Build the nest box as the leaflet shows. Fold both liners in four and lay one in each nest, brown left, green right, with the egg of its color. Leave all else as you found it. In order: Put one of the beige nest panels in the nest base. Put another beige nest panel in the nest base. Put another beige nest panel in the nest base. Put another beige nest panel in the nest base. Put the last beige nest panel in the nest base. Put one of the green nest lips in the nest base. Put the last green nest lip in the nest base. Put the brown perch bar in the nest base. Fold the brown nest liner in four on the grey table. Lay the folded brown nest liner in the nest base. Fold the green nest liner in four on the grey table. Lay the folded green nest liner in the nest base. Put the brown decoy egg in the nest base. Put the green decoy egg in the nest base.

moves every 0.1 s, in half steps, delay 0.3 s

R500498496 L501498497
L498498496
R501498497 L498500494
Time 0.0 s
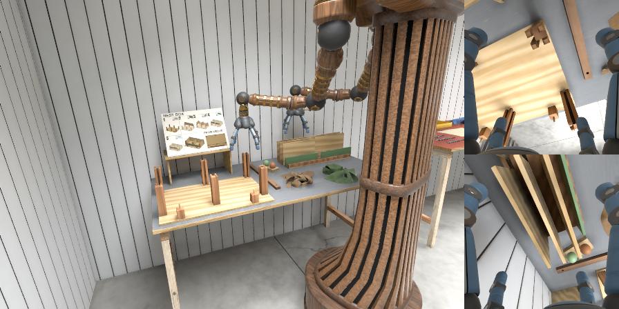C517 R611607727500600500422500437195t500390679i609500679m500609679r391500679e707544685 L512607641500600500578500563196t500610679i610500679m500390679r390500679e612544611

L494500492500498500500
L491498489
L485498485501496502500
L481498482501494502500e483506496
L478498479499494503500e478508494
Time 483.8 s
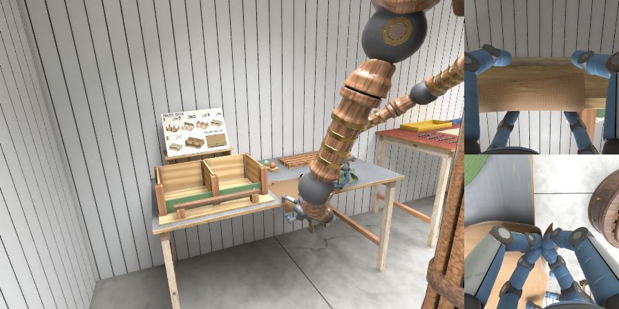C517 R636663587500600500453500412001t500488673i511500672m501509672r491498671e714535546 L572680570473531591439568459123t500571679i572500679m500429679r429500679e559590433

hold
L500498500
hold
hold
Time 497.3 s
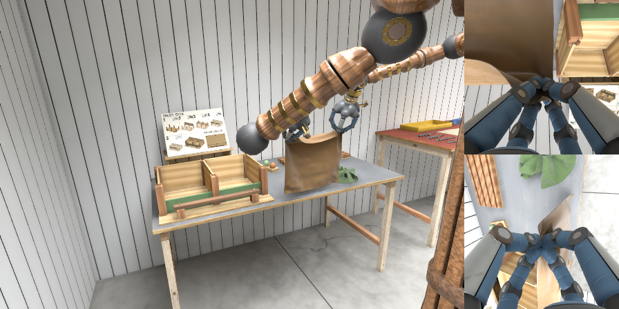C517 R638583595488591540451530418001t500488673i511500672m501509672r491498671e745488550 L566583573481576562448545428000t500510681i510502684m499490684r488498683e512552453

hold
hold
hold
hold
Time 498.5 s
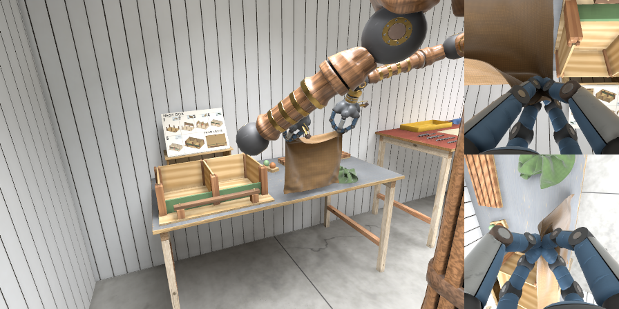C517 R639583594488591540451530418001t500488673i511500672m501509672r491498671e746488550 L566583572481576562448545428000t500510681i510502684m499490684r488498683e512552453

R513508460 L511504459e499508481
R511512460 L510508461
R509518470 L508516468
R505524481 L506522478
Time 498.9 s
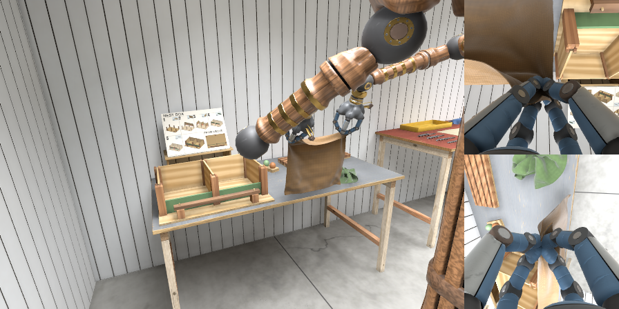C517 R642585585488591540451530418001t500488673i511500672m501509672r491498671e749489549 L568584563481576562448545428000t500510681i510502684m499490684r488498683e511555447

R504530490 L505528487
R503534492e490520502 L502532490
R503534492e492522501 L501534493499500498500
R501534493e494524500 L501534493
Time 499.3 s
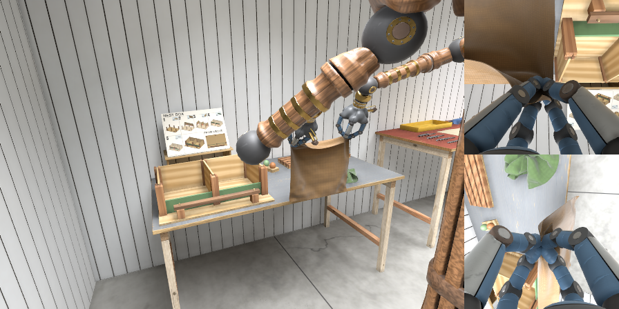C517 R643590581488591540451530418001t500488673i511500672m501509672r491498671e750493548 L570589558481576562448545428000t500510681i510502684m499490684r488498683e512558442

R501532493e494522500 L501534493
R500530496 L500532496
R499526503 L499526503
R495518515 L497520512
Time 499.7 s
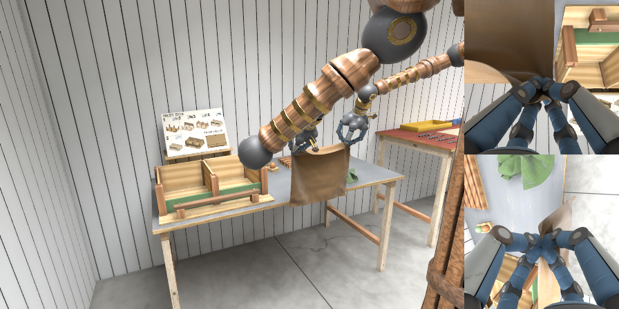C517 R643597580488591540451530418001t500488673i511500672m501509672r491498671e750496548 L570595557481577562448546428000t500510681i510502684m499490684r488498683e513560440

R494510526 L492512523
R490506533 L491506530
R489502535 L491504534
R489502535 L487502536e502488530
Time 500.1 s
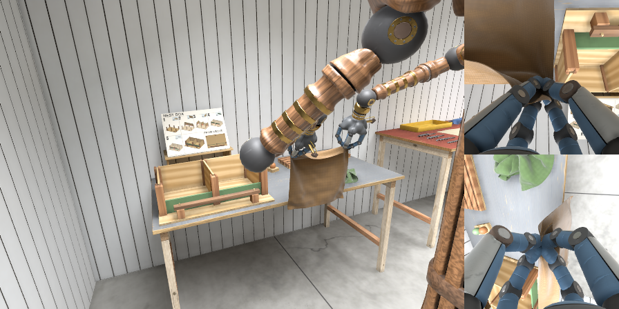C517 R643602582488591540451530418001t500488673i511500672m501509672r491498671e748500548 L569601559481577562448545428000t500510681i510502684m499490684r488498683e514562438

R489502535 L489502535e500486530
R489502535 L489502535
R490502537 L489502535
R489502535 L487500536
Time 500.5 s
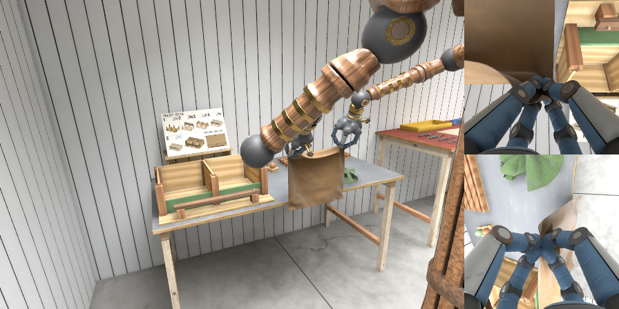C517 R640604592488591540451529418001t500488673i511500672m501509672r491498671e744501550 L567603569481577561448545428000t500510681i510502684m499490684r488498683e515560445

R489502535 L489502535
R492504532 L489504531
R494502518e484502504 L494502518
Re491496504
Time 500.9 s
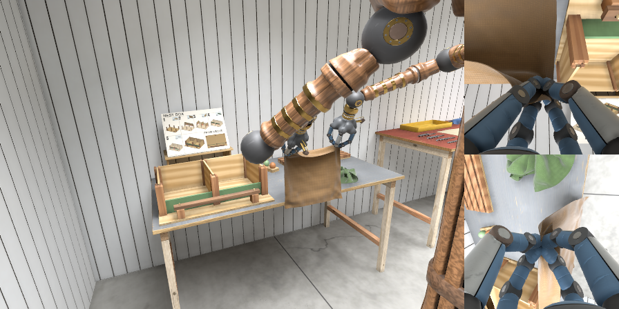C517 R637605599488591540451529418001t500488673i511500672m501509672r491498671e741501551 L564603576481577561448545427000t500510681i510502684m499490684r488498683e515558449

R501496497
hold
hold
hold
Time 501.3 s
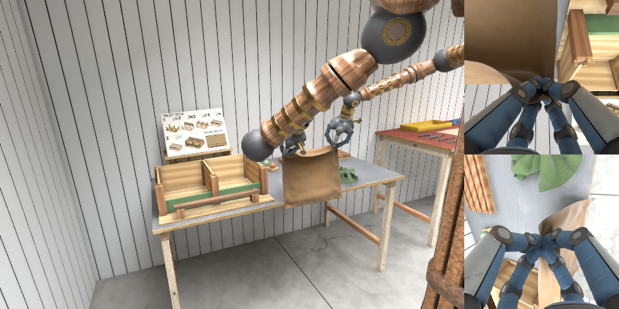C517 R636605603488591540451529418001t500488673i511500672m501509672r491498671e739501552 L563604580481577561448545428000t500510681i510502684m499490684r488498683e516558451

L500500500
L500500500
hold
hold
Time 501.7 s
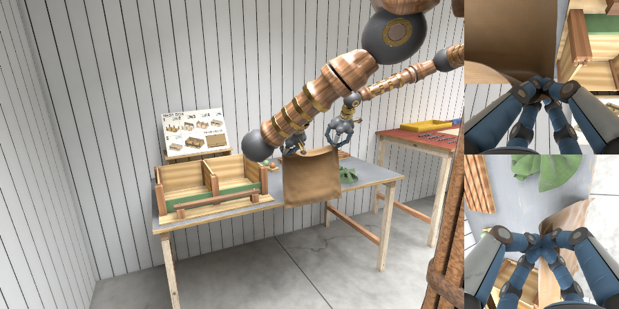C517 R636605603488591540451530418001t500488673i511500672m501509672r491498671e739501552 L563604580481577562448545428000t500510681i510502684m499490684r488498683e516558451

hold
R497502512 L496504510e508486509
R491508525 L491510525
R491514530 L492514532
R493516529 L491516530
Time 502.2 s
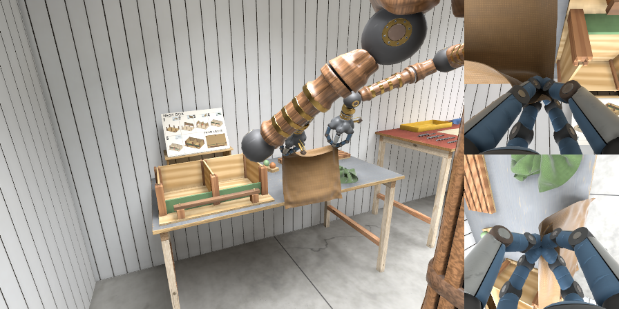C517 R636605603488591540451530418001t500488673i511500672m501509672r491498671e739501552 L563604580481577562448545428000t500510681i510502684m499490684r488498683e516558451

R491512530503500501500 L490512528
R492512527 L491512525
R493514525 L491514525
R492518523 L492518523
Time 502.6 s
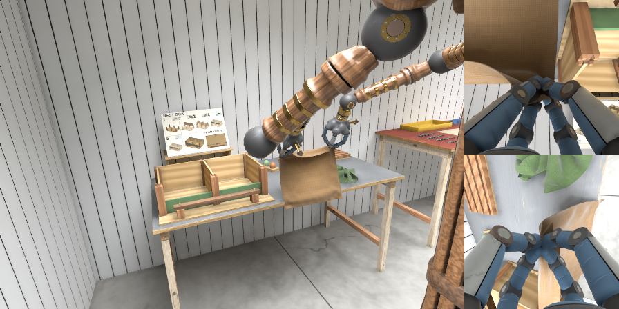C517 R634609610488591540451530418001t500488673i511500672m501509672r491498671e735502552 L561608587481577561448545428000t500510681i510502684m499490684r488498683e518556455

R493522520 L493522520
R495526519 L494526518
R496528517 L496528517e510498519
R495526515e470520502 L494528516
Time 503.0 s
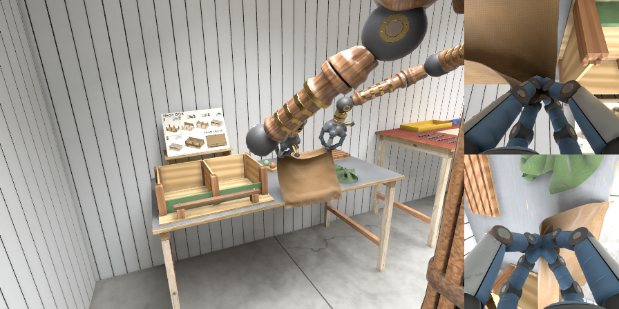C517 R632613616488591540451530418001t500488673i511500672m500509672r491498671e731505553 L559612593481577561448545428000t500510681i510502684m499490684r488498683e520555459

R494526516e470516502 L494526516
R495526515 L495526515
R495528515 L495528515
R496526517 L495526515
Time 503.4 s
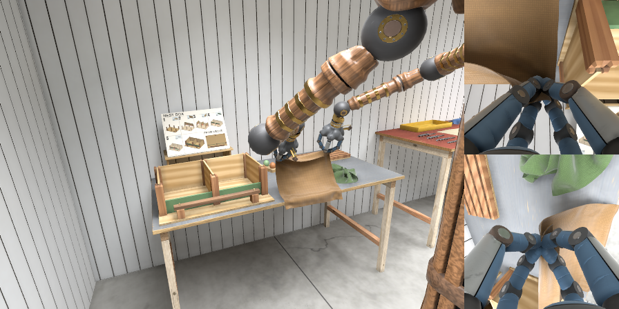C517 R631619620488591540451530418001t500488673i511500672m500509672r491498671e727509553 L558618598481577561448545428000t500510681i510502684m499490684r488498683e522555461

R497526514 L497526512
R497526512 L495526513
R494524511 L495526513
R496524510 L497524512
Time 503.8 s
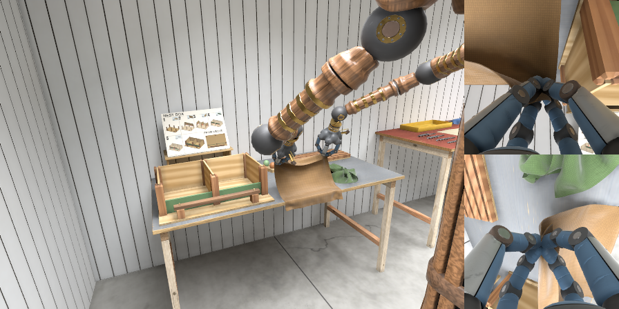C517 R630627625488591540451530418001t500488673i511500672m500509672r491498671e721514553 L556626602481577561448545428000t500510681i510502684m499490684r488498683e526557464

R498526510 L496524510
R498524510 L498524510
R498520510 L497522508
R499516507 L498518505e512494519
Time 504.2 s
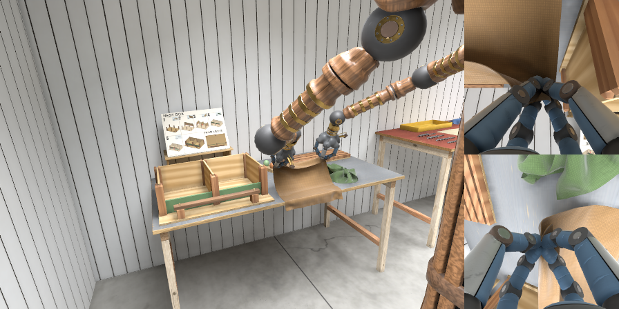C517 R629632628488591540451530418001t500488673i511500672m500509672r491498671e718518552 L555631605481577561448545428000t500510681i510502684m499490684r488498683e528557466

R499510503 L499510503
R498502501 L500502500
L499500498
hold
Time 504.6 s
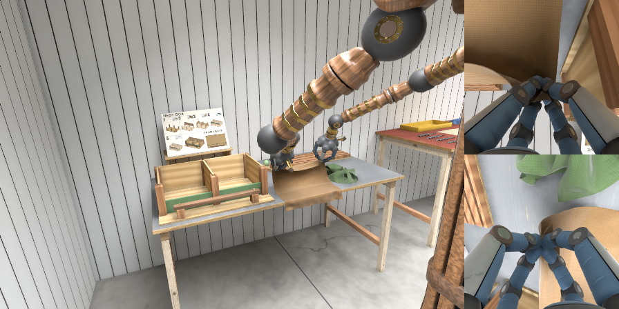C517 R628637630488591540451530418001t500488673i511500672m500509672r491498671e714521551 L555636607481577561448545428000t500510681i510502684m499490684r488498683e531558468

R501498497
hold
hold
hold
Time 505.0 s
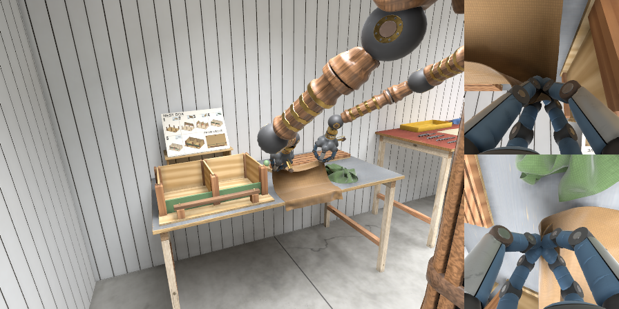C517 R628637630488591541451530418001t500488673i511500672m500509672r491498671e713522551 L555637608481577562448545428000t500510681i510502684m499490684r488498683e531557469

L501496497
hold
hold
hold
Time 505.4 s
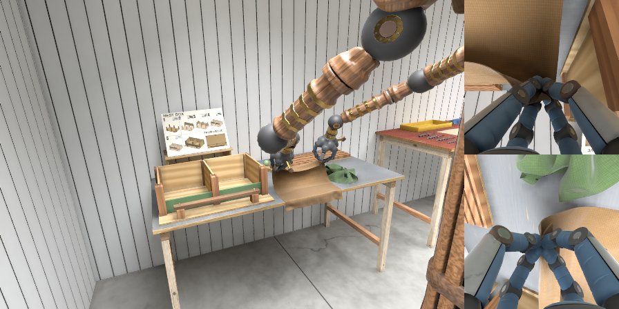C517 R628637630488591541451530418001t500488673i511500672m500509672r491498671e713522551 L555636608481577562448545428000t500510681i510502684m499490684r488498683e531557469

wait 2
R503498497 L500498496
R504498494 L501500493
R505502487 L505502487
R507504482 L507506482
R510506476e504502498 L510510476
R512508473 L512510473
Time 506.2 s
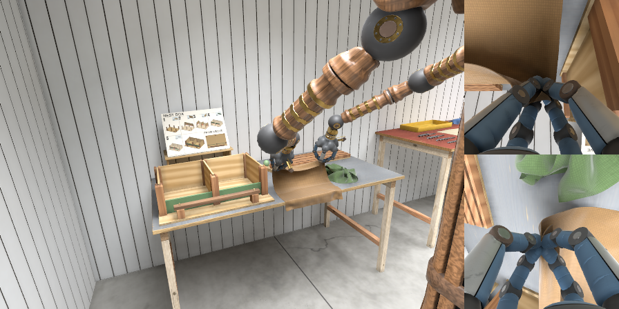C517 R628637630488591541451530418001t500488673i511500672m500509672r491498671e714522551 L555636607481577562448545428000t500510681i510502684m499490684r488498683e531557468

R514508470 L510510472
R511510469 L512512471503500501500
R509512470 L511514469
R511514469 L508514468503500501500
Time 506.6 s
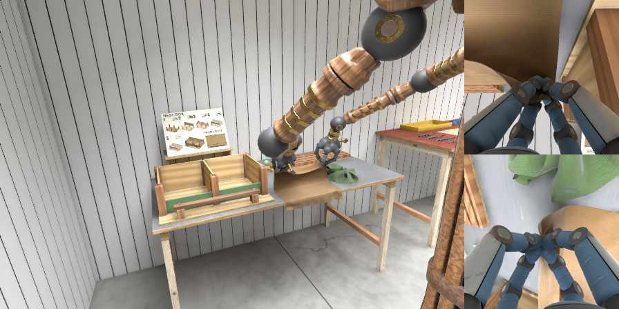C517 R630639626488590541451530418001t500488673i511500672m500509672r491498671e717522551 L557639603481577562448545428000t500510681i510502684m499490684r488498683e531560465

R508514468 L508514468503500501500
R509514470 L509514470503500501500e502514480
R511514469 L509514470503500501500e502514480
R511514469 L508514468505500502500e504516479
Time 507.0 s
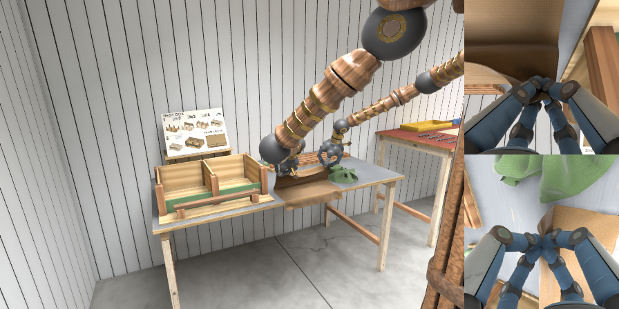C517 R632642619488590541451530418001t500488673i511500672m500509672r491498671e721524549 L559642597481575563448546429000t500510681i510502684m499490684r488498683e531565459

R508514468 L508514468e505518476
R507512471 L509514470503500501500e508518477
R508514473 L508516473504500500500e510516478
R509516475 L506516474505498502500e510516478
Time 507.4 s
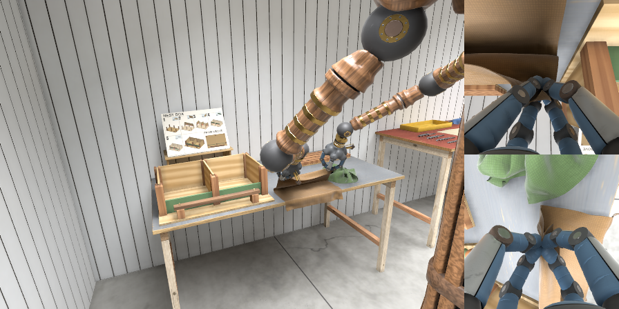C517 R634646613488590541451530418001t500488673i511500672m500509672r491498671e725526548 L561645590480573565447548430000t500510681i510502684m499490684r488498683e531569452

R506518474 L508518473505500502500
R507516475 L507516475505500502500
R508516477e497508497 L508516477505500502500
R508516477 L507518475
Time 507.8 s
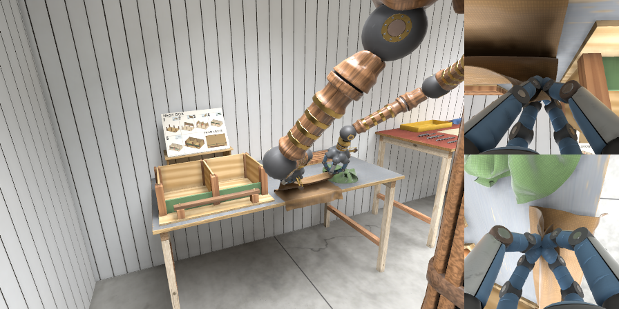C517 R636649607488590541450530418001t500488673i511500672m500509672r491498671e727529546 L563649584480571567447549431000t500510681i510502684m499490684r488498683e533573446

R508516477 L507518475504500500500
R508518477 L506518478507500501500
R506516478 L505518476505500502500
R506516478 L507516475505498502500
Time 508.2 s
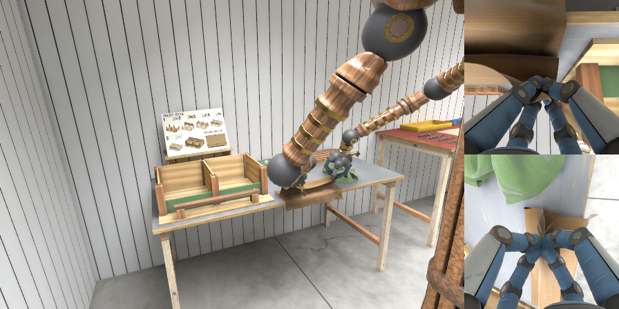C517 R637653602488590541451530418001t500488673i511500672m500509672r491498671e728531545 L564653580479569570446551433000t500510681i510502684m499490684r488498683e535577440

R506516478 L506516478505498502500
R506516478 L505516481505500502500
R506512482 L505514481
R506512484 L504512483504500500500
